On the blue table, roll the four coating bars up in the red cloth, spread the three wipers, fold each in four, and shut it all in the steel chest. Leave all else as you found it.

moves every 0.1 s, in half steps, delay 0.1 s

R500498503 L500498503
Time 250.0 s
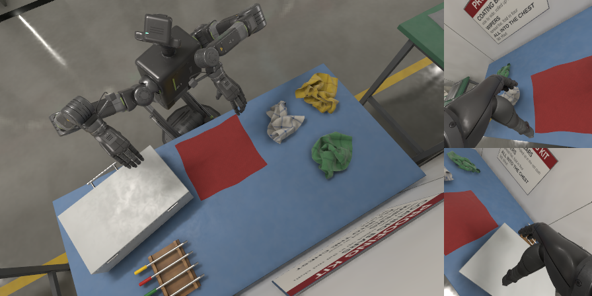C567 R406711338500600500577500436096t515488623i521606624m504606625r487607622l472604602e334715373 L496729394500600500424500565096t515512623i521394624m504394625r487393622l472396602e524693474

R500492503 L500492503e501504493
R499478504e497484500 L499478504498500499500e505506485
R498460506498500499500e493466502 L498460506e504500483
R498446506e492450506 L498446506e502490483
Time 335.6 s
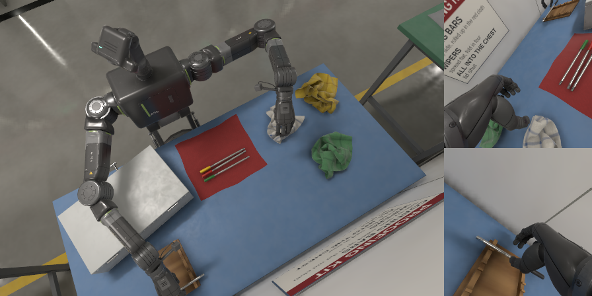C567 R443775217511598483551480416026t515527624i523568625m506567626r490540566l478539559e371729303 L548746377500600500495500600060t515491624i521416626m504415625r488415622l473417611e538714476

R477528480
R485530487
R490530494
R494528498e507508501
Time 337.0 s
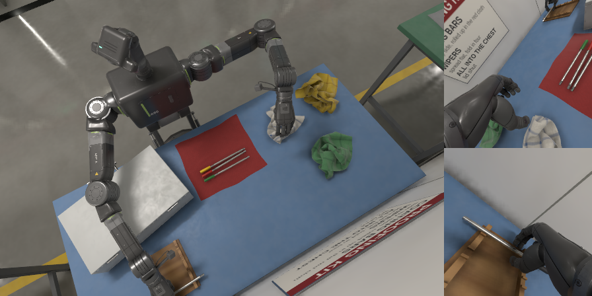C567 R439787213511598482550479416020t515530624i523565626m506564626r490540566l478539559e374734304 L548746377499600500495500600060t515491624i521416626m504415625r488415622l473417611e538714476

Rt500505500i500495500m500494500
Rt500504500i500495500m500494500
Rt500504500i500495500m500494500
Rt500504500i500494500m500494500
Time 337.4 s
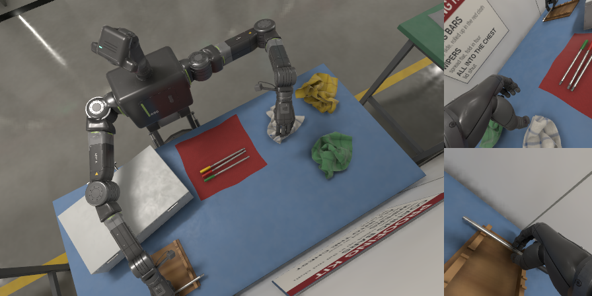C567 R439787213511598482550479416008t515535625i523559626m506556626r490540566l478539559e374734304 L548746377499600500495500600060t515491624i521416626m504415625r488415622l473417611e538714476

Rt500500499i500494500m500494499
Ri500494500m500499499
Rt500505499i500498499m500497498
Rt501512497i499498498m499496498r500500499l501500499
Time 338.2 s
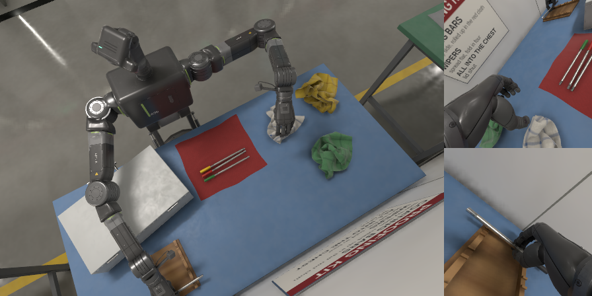C567 R439787213511598482550479416000t516543623i523552625m506550625r491540562l479539556e374734304 L548746377500600500495500600060t515491624i521416626m504415625r488415622l473417611e538714476

Rt501509497m500495497l500500498
Rr500500497l500500498
Rl500500498
Rr499501497l500501498
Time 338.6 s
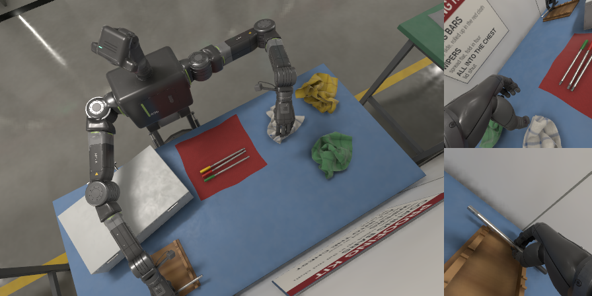C567 R439787213511598482550479416000t516543623i524552625m507549624r491540559l479539553e374734304 L548746377500600500495500600060t515491624i521416626m504415625r488415622l473417611e538714476

Rl500501498
hold
Rr500501499l500501499
hold
Rr500501499l500501499
Rr500501499
Rr500502499
R499496502
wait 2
R499488502
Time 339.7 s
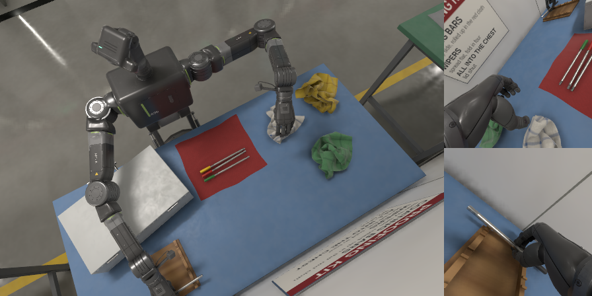C567 R439787213511598482550479416000t516543623i524552625m507549624r490543556l478542551e374734304 L548746377500600500495500600060t515491624i521416626m504415625r488415622l473417611e538714476

R499478502
R496472502
R496472502t500507497i499496498m499496498
R497474500t500509497m499495498
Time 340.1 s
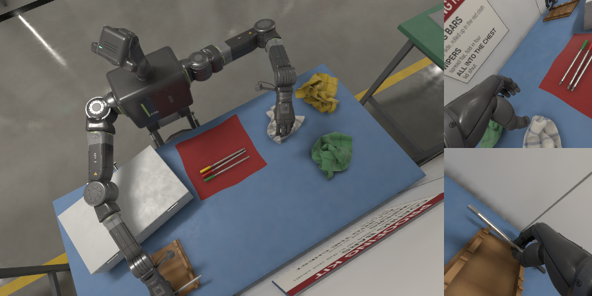C567 R439783213511598482550479416000t516543623i524552625m507550624r490543556l478542551e373732303 L548746377499600500495500600060t515491624i521416626m504415625r488415622l473417611e538714476

R499476502i498495498
R499484502
Rt501510496
R497496500
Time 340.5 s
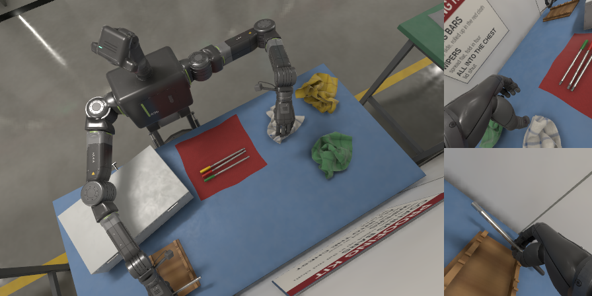C567 R439780213511598482550479416000t516543623i523552624m506549625r490543556l478542551e372731303 L548746377500600500495500600060t515491624i521416626m504415625r488415622l473417611e538714476

hold
hold
R504492511
R510486519502500501500
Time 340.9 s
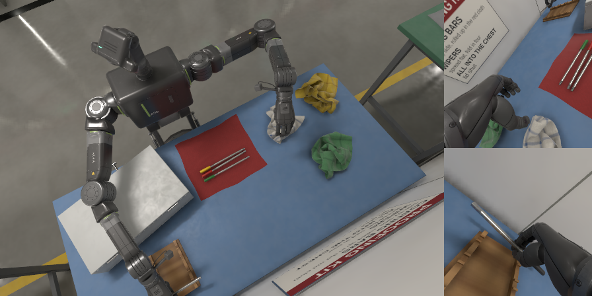C567 R439780213511598482550479416000t516543623i523552625m506549625r490543556l478542551e372730303 L548746377500600500495500600060t515491624i521416626m504415625r488415622l473417611e538714476

R512484523503500503500
R513484525
R515486529503498503500
R516488530504498501500
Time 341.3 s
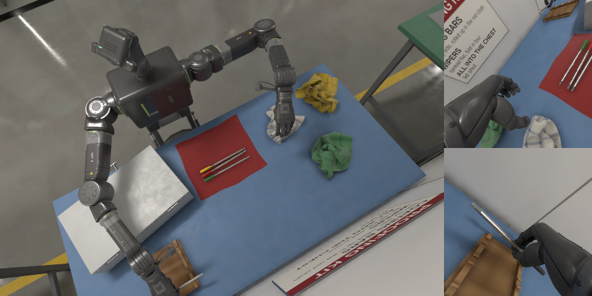C567 R442777218510598484551481416000t516543623i523552625m506549625r490543556l478542551e370729303 L548746377500600500495500600060t515491624i521416626m504415625r488415622l473417611e538714476

R517490533504500501500
R520492535504500501500
R523492538503500503500
R523494541505500504500e497488500
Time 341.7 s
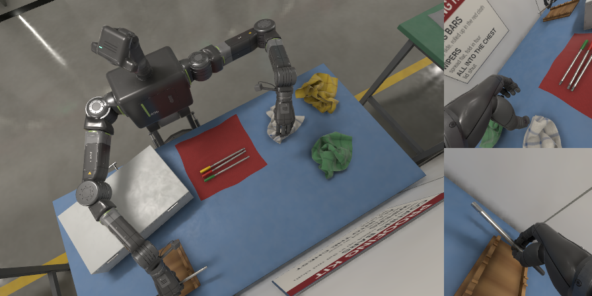C567 R446776224509599487551484416000t516543623i523552625m506549625r490543556l478542551e369728302 L548746377499600500495500600060t515491624i521416626m504415625r488415622l473417611e538714476

R524496542
R524496542504500501500
R525498545506500502500
R525496545506500502500
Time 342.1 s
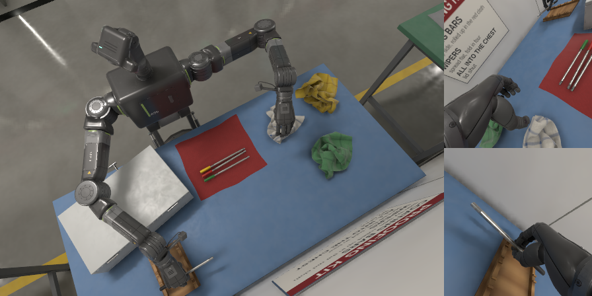C567 R451776233507599489551487415000t516543623i523552625m506549625r490543556l478542551e369727302 L548746377499600500495500600060t515491624i521416626m504415625r488415622l473417611e538714476

R525496545
R523496544503500503500
R525498545506500502500
R526496543506500502500
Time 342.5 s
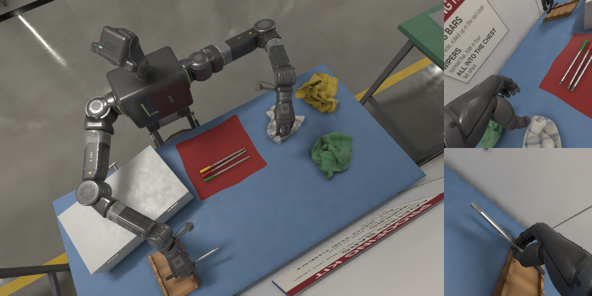C567 R457776242505600492552491415000t516543623i523552625m506549625r490543556l478542551e371727302 L548746377499600500495500600060t515491624i521416626m504415625r488415622l473417611e538714476

R526498543506500502500
R526498543
R526498543503500503500e516492500
R526498543503500503500
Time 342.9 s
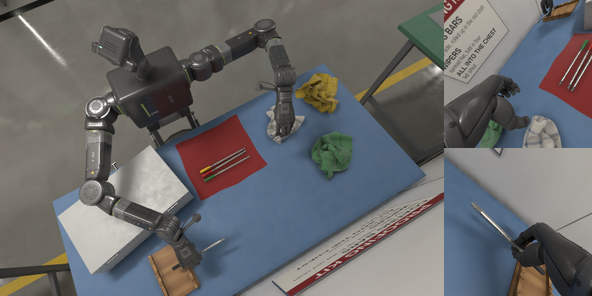C567 R462776251504600496552494415000t516543623i523552625m506549625r490543556l478542551e374727302 L548746377499600500495500600060t515491624i521416626m504415625r488415622l473417611e538715476

R527496545503500503500
R529496546
R530498545502498501500
R532500546
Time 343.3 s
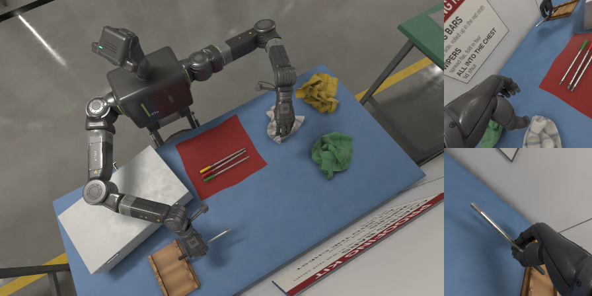C567 R469776260502600497552497415000t516543623i523552625m506549625r490543556l478542551e378727303 L548746377500600500495500600060t515491624i521416626m504415625r488415622l473417611e538715476

R530500545
R532498546503500500500
R532498546
R532498546e529496506
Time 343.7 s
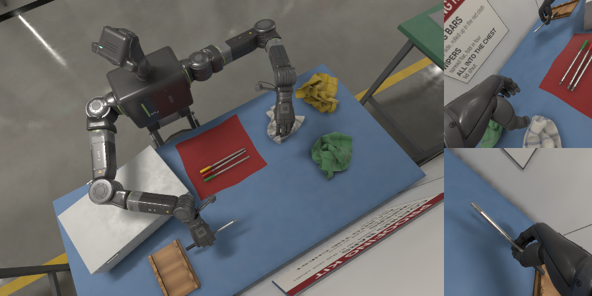C567 R476776269502600499552498415000t516543623i523552625m506550625r490543556l478542551e383727304 L548746377500600500495500600060t515491624i521416626m504415625r488415622l473417611e538715476

R530500547e529494506
R532498546500498500500
R532500546
R532498546502500501500
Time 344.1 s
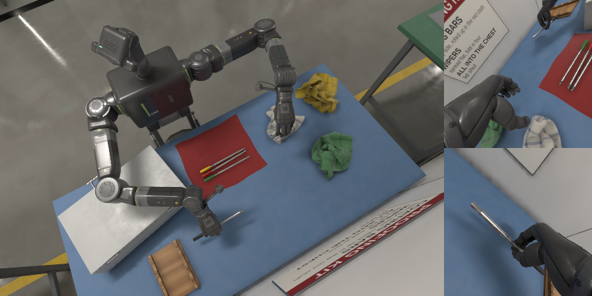C567 R483777279501600499553498415000t516543623i523552625m506549625r490543556l478542551e389727305 L548746377499600500495500600060t515491624i521416626m504415625r488415622l473417611e538714476

R530500547
R529498546
R526500549500498500500
R524500552
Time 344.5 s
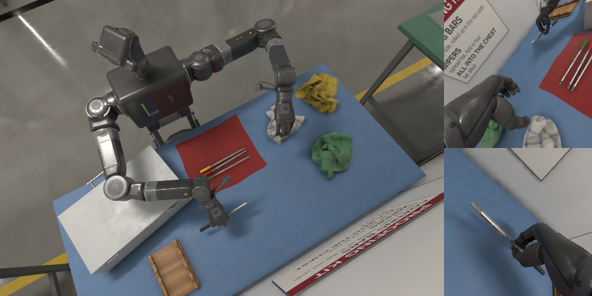C567 R489777289501600499553499415000t516543623i523552625m506550625r490543556l478542551e396728307 L548746377499600500495500600060t515491624i521416626m504415625r488415622l473417611e538714476

R520502554e528498511
R518500555
R516500558
R513502559503500500500
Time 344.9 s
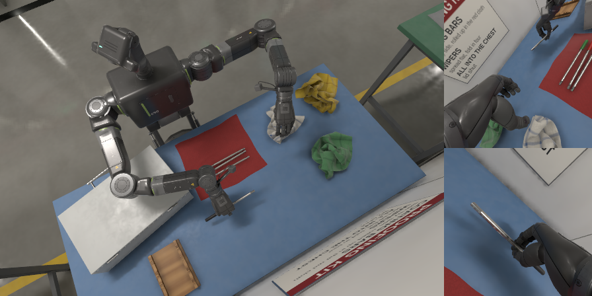C567 R494778300501600499553499416000t516543623i523552625m506549625r490543556l478542551e401728310 L548746377500600500495500600060t515491624i521416626m504415625r488415622l473417611e538714476

R511502560
R509502560
R507502562500498500500
R506502558
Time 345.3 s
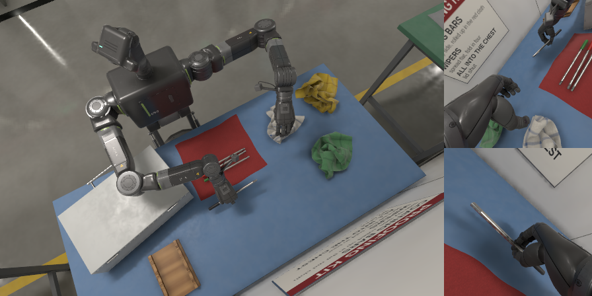C567 R497779312501600501554500416000t516543623i523552625m506549625r490543556l478542551e406730312 L548746377500600500495500600060t515491624i521416626m504415625r488415622l473417611e538714476

R504502556e524498512
R501502554
R497502550
R493504544
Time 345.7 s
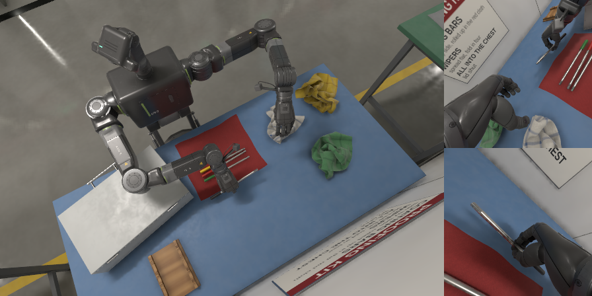C567 R498780323501600500554500416000t516543623i523552625m506549625r490543556l478542551e409731314 L548746377499600500495500600060t515491624i521416626m504415625r488415622l473417611e538714476

R489504541
R487506539
R484506537
R484506534
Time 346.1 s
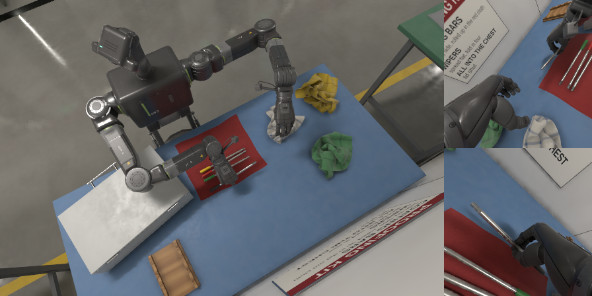C567 R496782332501600501554500416000t516543623i523552625m506549625r490543556l478542551e411733316 L548746377500600499495500600060t515491624i521416626m504415625r488415622l473417611e538714476

R485506529
R488508524
R489510519e507502504
R493512515
